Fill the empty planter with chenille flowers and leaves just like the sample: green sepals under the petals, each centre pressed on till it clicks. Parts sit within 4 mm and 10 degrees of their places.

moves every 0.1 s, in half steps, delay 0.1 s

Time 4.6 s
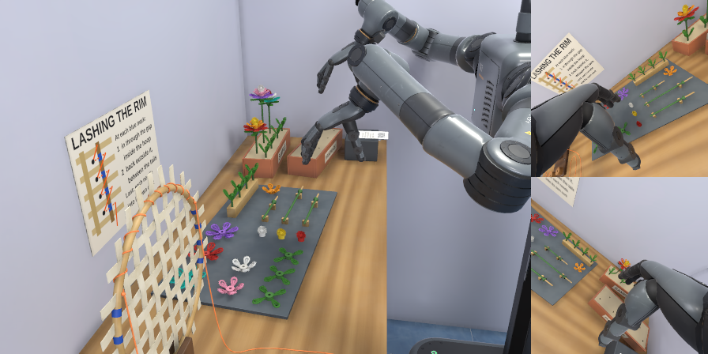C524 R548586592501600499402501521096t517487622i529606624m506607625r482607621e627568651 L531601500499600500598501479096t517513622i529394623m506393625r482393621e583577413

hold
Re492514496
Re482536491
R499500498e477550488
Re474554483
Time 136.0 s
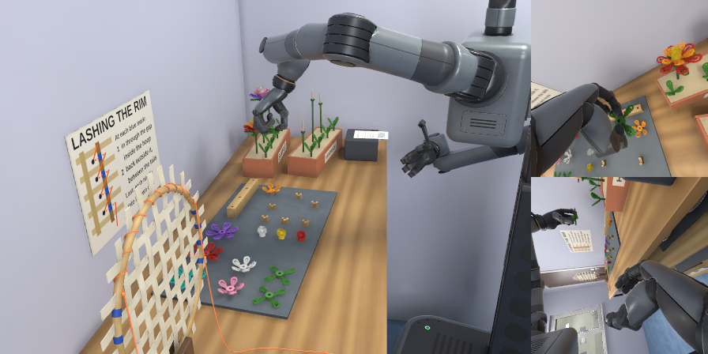C524 R607638585491456411417553482050t517513624i527579625m506580625r484580621e706622593 L497611576518598495598482498004t517469607i525442608m506455563r486457557e536538492

L548490602510550505500e494498546
L552494595511552507500e494504540
L552500584511552509500e495508529
L551506568510552511500e496508520
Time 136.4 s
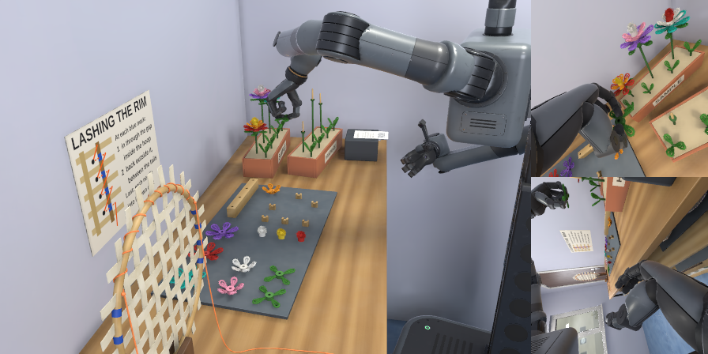C524 R607638585491456411417553482050t517513624i527579625m506580625r484580621e706622593 L509609600510599496589489455004t517469607i525442608m506455563r486457557e534538504

L545510548510548511500
L538514532507542510500
L525514517505532509500
L514510506502520508500
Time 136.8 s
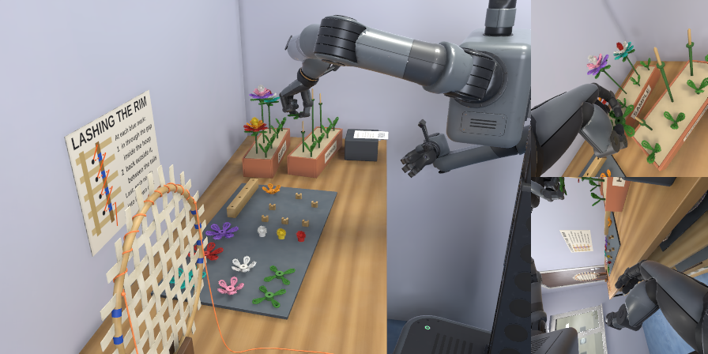C524 R607638585491456411417553482050t517513624i527579625m506580625r484580621e706622593 L517611608502600499572498431004t517469607i525442608m506455563r486457557e533540505

L506506500501512504500
L502504499
L500502500502500499500
L500500500
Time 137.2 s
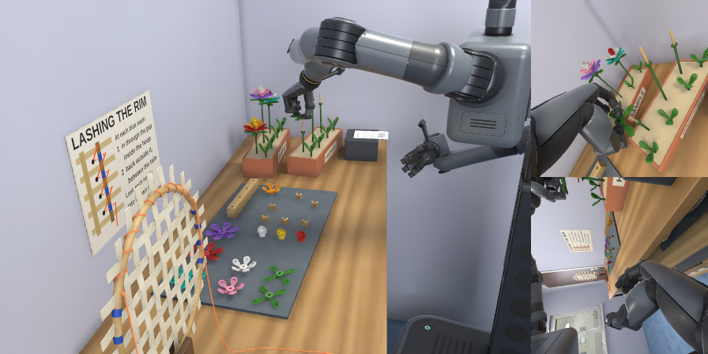C524 R607638585491456411417553482050t517513624i527579625m506580625r484580621e706622593 L518613609499600500567501426004t517469607i525442608m506455563r486457557e533541504

hold
hold
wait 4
L504504511498496501500
L509510520498492501500
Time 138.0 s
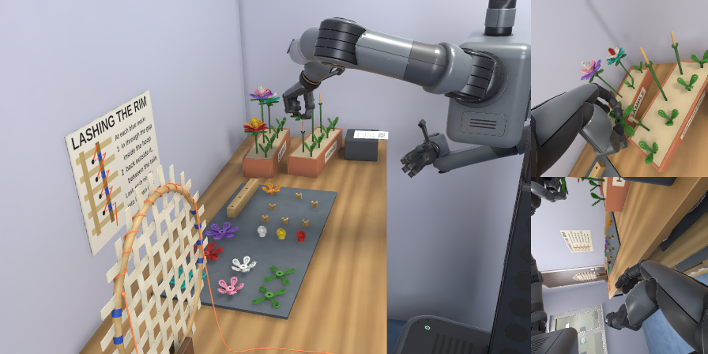C524 R607638585491456411417553482050t517513624i527579625m506580625r484580621e706622593 L518613610499600500568500426004t517469607i525442608m506455563r486457557e533541506

L509512520500492500500
L506510513500494500500
L504506505
hold
